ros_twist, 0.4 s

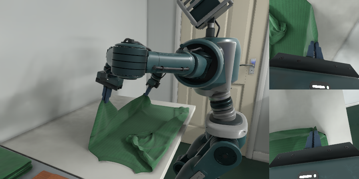R 417 -185 895, 47 0 -88, 1 -100 0, 3. L 422 283 984, 29 1 -96, 96 1 29, 4. Base. Camera -46 914 1226, 44 -87 -24, -89 -45 -1

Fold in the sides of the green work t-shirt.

right_twist: {linear: {x: -0.004, y: 0.000, z: -0.001}, angular: {x: 0.00, y: -0.03, z: 0.00}}
right_gripper: {position: 0.000}
left_twist: {linear: {x: -0.008, y: 0.000, z: 0.002}, angular: {x: 0.00, y: 0.00, z: 0.00}}
left_gripper: {position: 0.006}
cmd_vel: {linear: {x: 0.000, y: 0.000}, angular: {z: 0.000}}
